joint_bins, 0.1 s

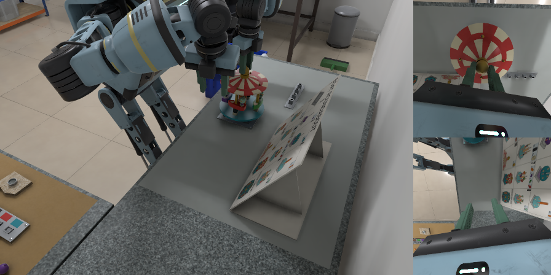R joints 123 64 -76 98 -67 106 -60, 454 -344 1129, -6 25 -97, 98 18 -2, 42. L joints 118 15 -89 107 -85 91 -100, 404 2 999, 0 0 -100, 21 98 0, 27. Torso joints 437. Base. Camera 741 -928 1549, -35 66 -66, 88 47 0

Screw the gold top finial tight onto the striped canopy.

128 128 128 128 128 128 128 97 126 128 130 128 127 129 87 0 128 128 128 128
